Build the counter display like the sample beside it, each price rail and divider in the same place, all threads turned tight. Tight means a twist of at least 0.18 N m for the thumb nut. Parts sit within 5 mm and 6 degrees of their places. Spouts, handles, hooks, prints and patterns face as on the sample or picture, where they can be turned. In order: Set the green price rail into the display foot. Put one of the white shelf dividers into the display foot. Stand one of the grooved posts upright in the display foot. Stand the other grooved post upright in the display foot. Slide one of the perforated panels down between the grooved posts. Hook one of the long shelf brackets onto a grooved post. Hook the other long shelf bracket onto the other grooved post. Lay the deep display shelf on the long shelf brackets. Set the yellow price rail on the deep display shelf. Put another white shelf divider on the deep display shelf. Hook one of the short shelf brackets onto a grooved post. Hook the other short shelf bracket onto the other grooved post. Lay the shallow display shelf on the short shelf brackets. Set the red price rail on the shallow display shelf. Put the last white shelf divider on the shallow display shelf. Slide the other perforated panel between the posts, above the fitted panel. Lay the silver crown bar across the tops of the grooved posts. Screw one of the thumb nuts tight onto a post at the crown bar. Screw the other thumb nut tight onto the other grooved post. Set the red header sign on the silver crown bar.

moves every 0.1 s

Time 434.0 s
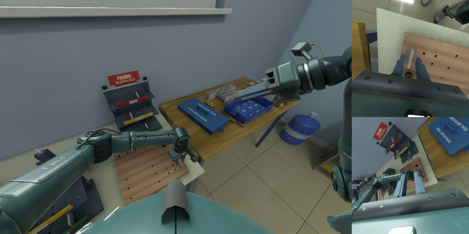C542 R554549329439564548580551534020e614576272 L509653329500600499413499451028e442576303 E500542

L500508500
hold
hold
L500499500500500499472
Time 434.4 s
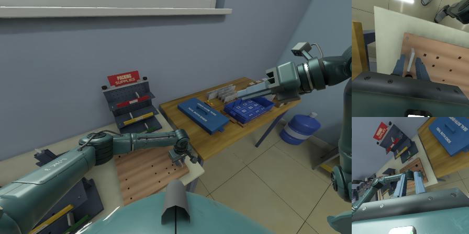C542 R554549329439564548579551534020e614576272 L509655329500600499413499451028e442577302 E500542

hold
L500500500
hold
hold
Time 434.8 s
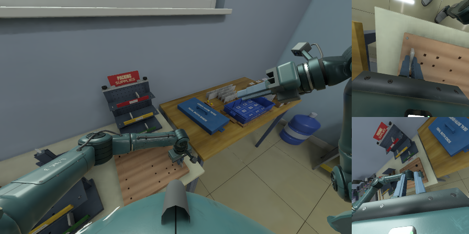C542 R554549329439564548579551534020e614576272 L509655329500600499413500451006e442577302 E500542

hold
hold
hold
L500491500
L500479500501501500500
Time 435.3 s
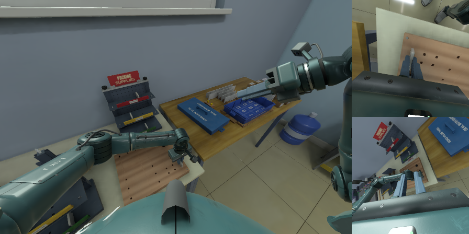C542 R554549329439564548579551534020e614576272 L509652329501600500413500451006e442577302 E500542

L500465499501505501500
L501456495501510501500
L503450491501514501500e491473511
L503447488501517501500
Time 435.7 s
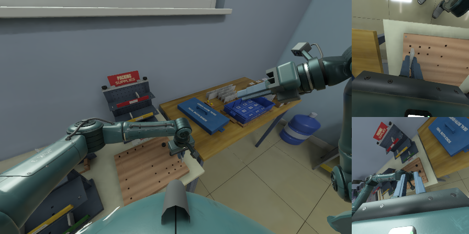C542 R554549329439564548579551534020e614577272 L509633326500600502406501466006e438568306 E500542

L504446485501515501500
L505447484501511500500
L505448484500506500500
L504448484499503501500
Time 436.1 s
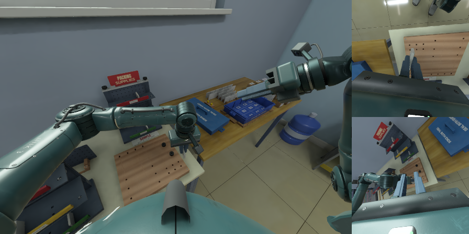C542 R554549329439564548579551534020e614577272 L511609319500600504402501480006e436557310 E500542

L505447483
L505448483
L504452485500500500500e506472504
L504457487e504462504
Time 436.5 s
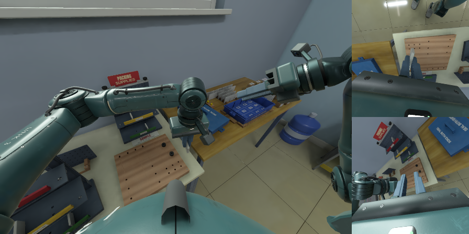C542 R554549329439564548579551534020e614577272 L513588312499600504402500481006e438547312 E500542

L503468490e503469502
L502480493
L501490497
hold
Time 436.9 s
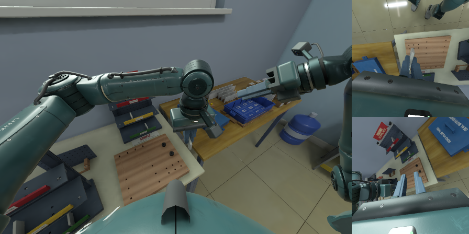C542 R554548329439564548579551534020e614576272 L513580310499600503402500481006e440537313 E500542

hold
L500500501
hold
L500500500 B499502502
B498505506
B497510510
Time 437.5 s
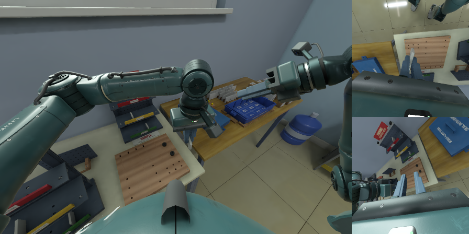C542 R554548329439564548579551534020e613576272 L513580310499600503402500481006e439537312 E500542

B497514513
B496517516
B494520520
B493524524
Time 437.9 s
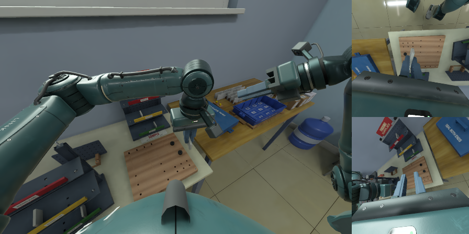C542 R554549329439564548579551534020e613576272 L513580310499600503402500481006e439537312 E500542

B492527527
B491529529
B490531531
B490533533
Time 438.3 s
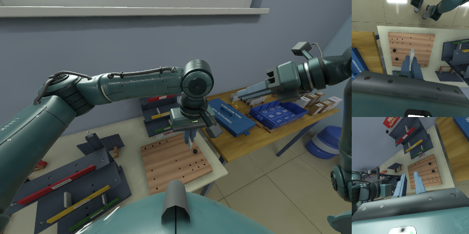C542 R554548329439564548579551534020e614576272 L513580310499600503402500481006e439537312 E500542

B489535535
B489537536
B489538537
B488538538
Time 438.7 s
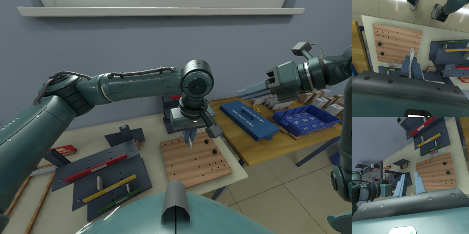C542 R554548329439564548579551534020e614576272 L513580310499600503402500481006e440537312 E500542

B488538538
B488537538
B489536537
B489536536
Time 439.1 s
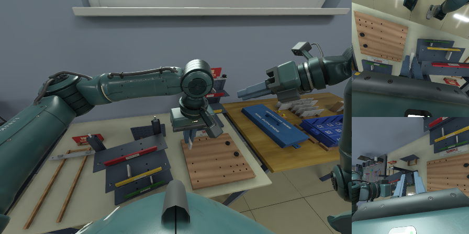C542 R554548329439564548580550534020e614576272 L513580310499600503402500481006e440537312 E500542

B490535534
B490532532
B491530530
B492527527
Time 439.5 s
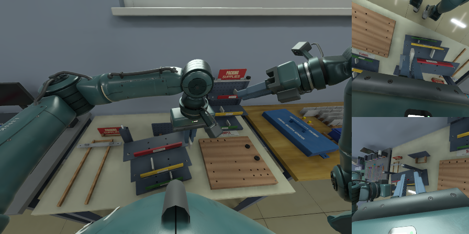C542 R554548329439564548580550534020e614576272 L513580310499600503402500481006e440537312 E500542

B493525524
B493522522
B494518519
B496514515
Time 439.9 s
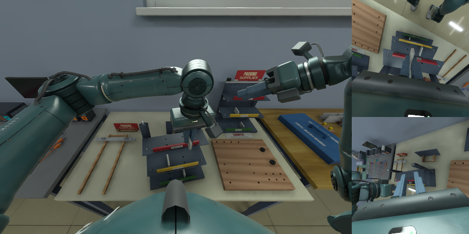C542 R554548329440564548580550534020e614576272 L513580310500600503402500481006e440537313 E500542

B497511510
B498507507
hold
B508501501
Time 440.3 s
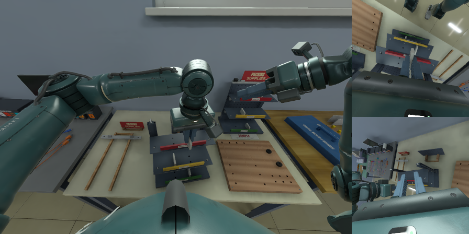C542 R554548329440564548580550534020e614576272 L513580310500600503402500481006e440537313 E500542

B522500500
B535500500
B540500500
B534500500
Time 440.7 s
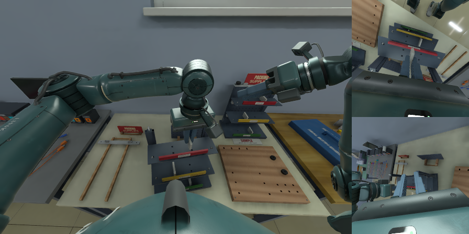C542 R554549329439564548580551533020e614576272 L513580310499600503402500481006e440537312 E500542

B518500500
hold
hold
hold
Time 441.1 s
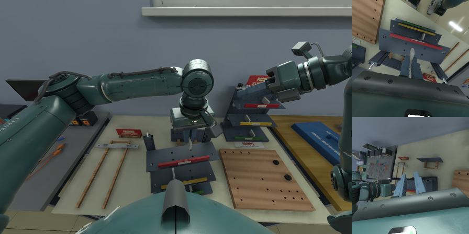C542 R554548329439564548579550534020e614576273 L513579310499600503402500481006e440537313 E500542

hold
hold
hold
L504506501500501500500
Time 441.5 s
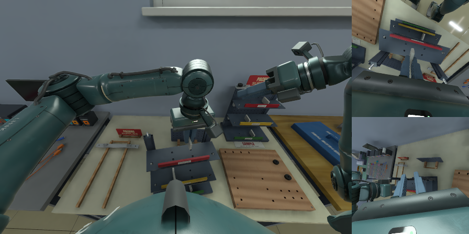C542 R554548329439564548579551534020e614576272 L513580310499600503402500481006e440537313 E500542

L508514504500502500500
L511521504500502500500
L510523503501502500500
L506521502
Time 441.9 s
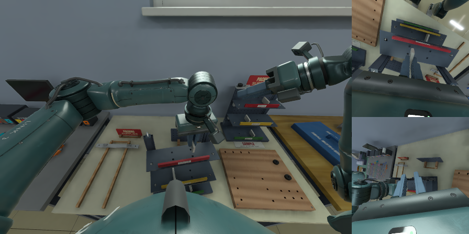C542 R554548329439564548579551534020e614576272 L517588311499600504401500484006e443541313 E500542

L503516501
L501509500
hold
hold
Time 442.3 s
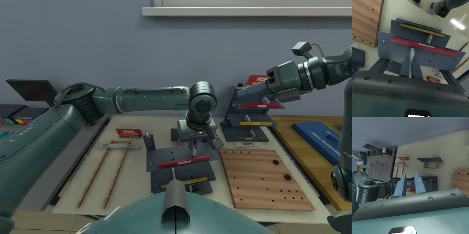C542 R554548329439564548579551534020e614576272 L518592311499600504401500484006e444544312 E500542

hold
hold
L500505501
L501511501499501500500
L500513501
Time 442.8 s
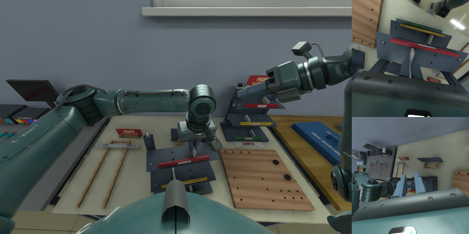C542 R554548329439564548579551534020e614576272 L518595312499600503401500485006e444545312 E500542

L500511501500500500500
L500512501501500500500
L500513500502500500500
L500515501503500500500
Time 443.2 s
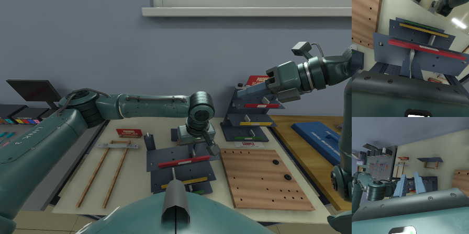C542 R554548329439564548580550534020e614576272 L519599312500600505401501485006e444547312 E500542

L499517501503500501500
L498518502
L498517502
L498513502
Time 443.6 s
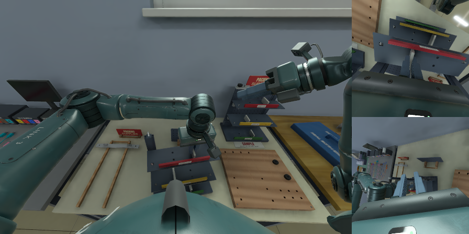C542 R554548330439564548580550534020e614577273 L519599312499600508401501485006e444547313 E500542

L498508502
L498503502497500500500
L498499502496500500500
hold
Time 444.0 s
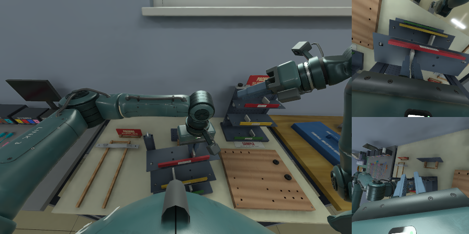C542 R554548329439564548579551534020e614576272 L518598312499600504401500485006e444547312 E500542

hold
L500500500
hold
L500500501500500500515
hold
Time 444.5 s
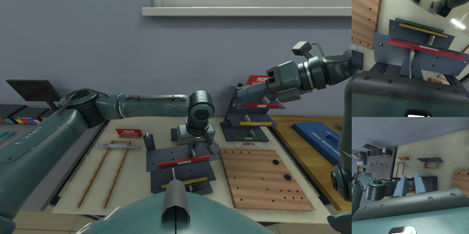C542 R554548329439564548579551534020e614576272 L518598312499600504401500485010e444547312 E500542

L500500500
hold
hold
hold
L500492500
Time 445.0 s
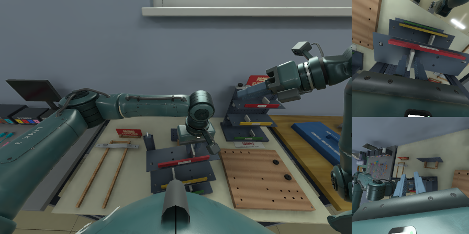C542 R554548329439564548579551534020e614576272 L518598312499600504401500485021e443547312 E500542

L500482499500499500507
L500474499
L500470500500498499500
L499472506499494498500
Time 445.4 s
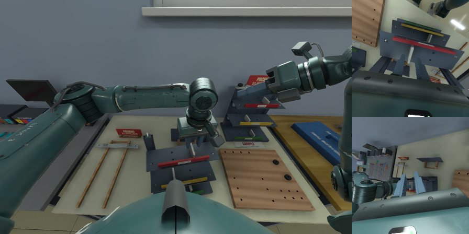C542 R554548329439564548579551534020e614576272 L518588312500600504401501483028e444542313 E500542

L497479512498489497500e494487501
L494490521497483496500e489494500
L492498530496479495500
L490503538495477494500
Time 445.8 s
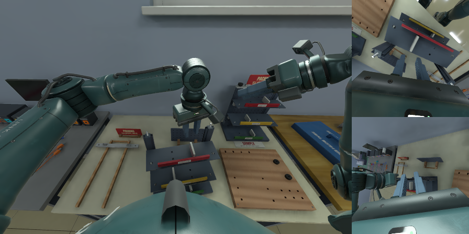C542 R554547329439564548579551534020e614576273 L516582320505600500408505461028e439539313 E500542

L489505542495476494500
L489506539495477495500
L491504533496480496500
L494503524497486497500
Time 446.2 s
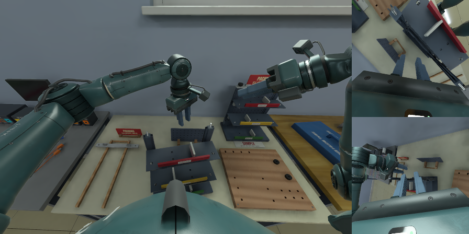C542 R554547329439564548579551534020e614576273 L512584337514599495427507432028e436542312 E500542

L496502515498491498500
L498501507499496499500
hold
L500500500500500500500
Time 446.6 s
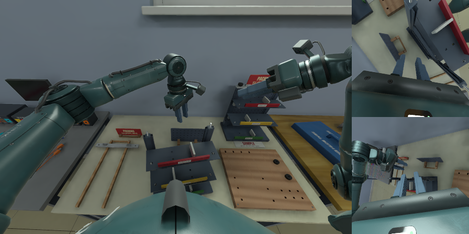C542 R554547329439564548579551534020e614576273 L511584341516599494433506426028e436543312 E500542

hold
Re500499498 Le500498500
R500505500e500504498 L500505499e500502500
R500512500e500512499 L500513499e500511500
R500520500e500520499 L500520500e500520500
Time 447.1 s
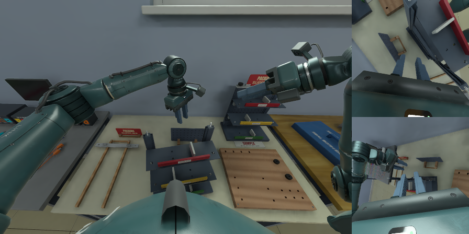C542 R554549329439564548580550534020e614576272 L511586341516599494433506426028e435544312 E500542

R500525501e500524497 L500524501e500523500
R500526500e500524497 L500525500e500524500
R500522500e500522499 L500523500e500522500
R500520500e500520500 L501520500e500520500
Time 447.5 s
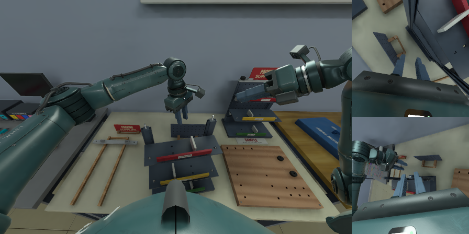C542 R554550329439564548579551534020e614578271 L511587341516599494433506426028e435545312 E500542

R500519500e500519500 L500519500e500519500
R500519500e500519500 L500518500e500519500
R500515500e500516503 L500515500e500517500
Re500509505 Le501510500
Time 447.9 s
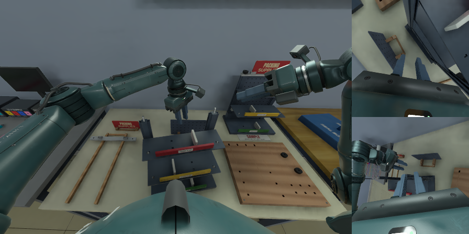C542 R554550329439564548579551534020e614577271 L511586341516599494433506426028e435544312 E500542

L500501500
hold
hold
hold
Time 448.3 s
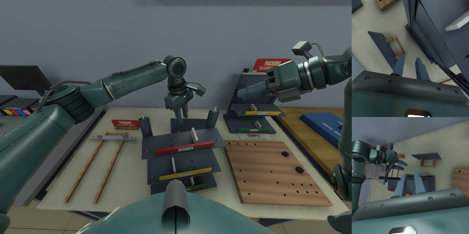C542 R554548329439564548579551534020e614576272 L511585341516599494433506426028e436544312 E500542

L498503507500496499500
L496505514499491498500
L494509524498485497500
L492512532497481496500
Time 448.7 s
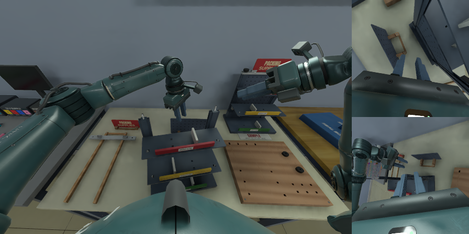C542 R554548329439564548579551534020e614576272 L510587347519598495443507418028e435545312 E500542

L490514539496477495500
L489515543496476494500
L490515539496477494500
L492516532495479494500
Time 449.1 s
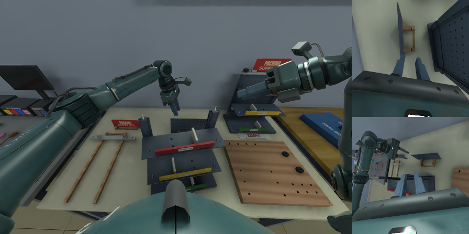C542 R554548329439564548580551534020e614576272 L506594364529596496475503403028e438548312 E500542

L495521523496483495500
L497526515497487497500
L499524507499493499500
L499518502500497499500
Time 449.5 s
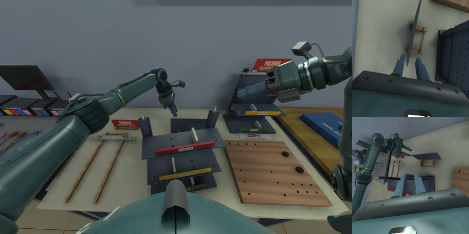C542 R554548329439564548580551534020e614576272 L504603371534594497494499400028e442553311 E500542

L500509500
hold
hold
hold
hold
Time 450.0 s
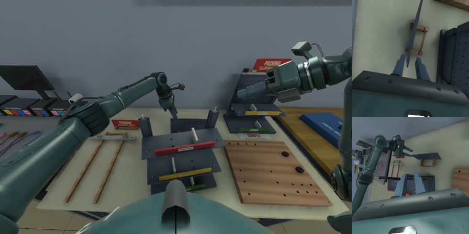C542 R554548329439564548579551534020e614576272 L504606371535594497495499400028e442554311 E500542

L501508501
L502517501500500501500
L502524501e507506498
L501525500
